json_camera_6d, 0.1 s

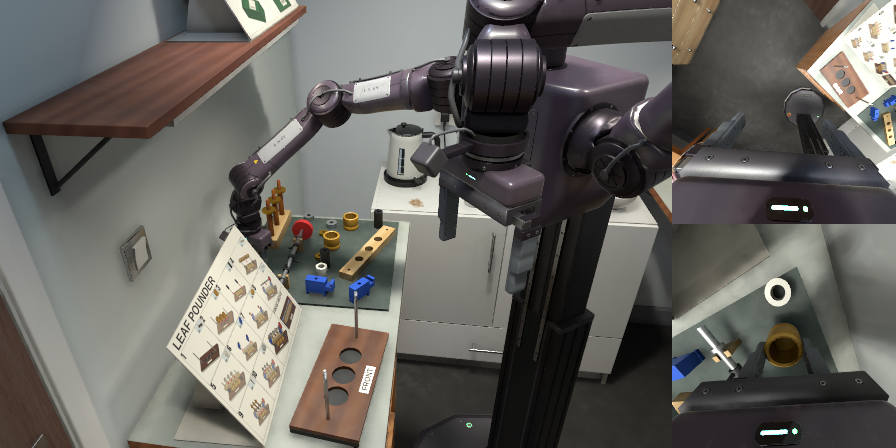R -230 118 1497, 4 85 52, -86 -24 45, 50. L 168 35 614, 4 85 52, -45 -45 77, 110. Base. Camera 930, -4 -85 -52
{"right": {"position": [-0.230, 0.118, 1.497], "rotation": [-0.512, 0.466, -0.722, -0.858, -0.238, 0.455], "gripper": 0.050}, "left": {"position": [0.168, 0.035, 0.614], "rotation": [-0.894, 0.264, -0.361, -0.446, -0.451, 0.773], "gripper": 0.110}, "base": [0.000, 0.000, 0.000]}

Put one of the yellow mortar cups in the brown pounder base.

{"right": {"position": [-0.215, 0.086, 1.475], "rotation": [-0.516, 0.465, -0.719, -0.856, -0.239, 0.459], "gripper": 0.047}, "left": {"position": [0.168, 0.034, 0.614], "rotation": [-0.894, 0.264, -0.362, -0.446, -0.451, 0.773], "gripper": 0.110}, "base": [0.000, 0.000, 0.000]}
